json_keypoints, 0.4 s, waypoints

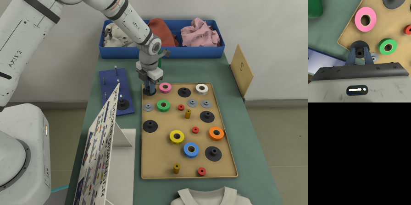R 575 247 47, 1 0 -100, 42 -91 0, 22. Base. Camera 365 -398 720, 22 62 -75, 95 -32 1
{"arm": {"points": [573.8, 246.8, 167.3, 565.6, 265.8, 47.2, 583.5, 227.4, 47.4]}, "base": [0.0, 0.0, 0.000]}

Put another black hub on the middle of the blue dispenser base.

{"arm": {"points": [470.8, 309.9, 227.5, 462.1, 325.8, 107.4, 479.9, 292.9, 107.6]}, "base": [0.2, 0.0, 0.000]}
